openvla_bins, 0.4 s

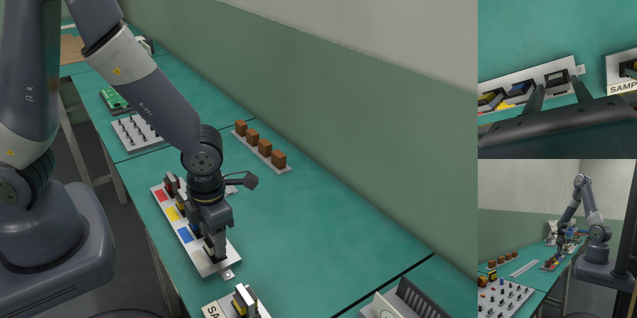R -53 166 743, 4 82 58, 50 48 -72, 54. Base. Camera 618, -5 -82 -58

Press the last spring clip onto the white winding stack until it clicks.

128 111 117 128 128 128 126 128 128 128
